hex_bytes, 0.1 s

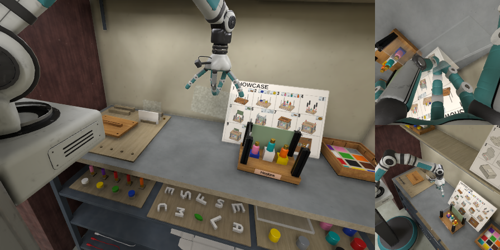R 129 207 716, 2 100 1, 37 -2 93, 0, tips 0 -8 147, 112 -36 130, 6 6 147, -4 6 150, -110 -36 131. Base. Camera 486, 3 46 89, 100 -6 0

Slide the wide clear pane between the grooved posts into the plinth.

6AD7987DE7FA7F87E4DC3800800800800800800800800800800800800800800800800800800
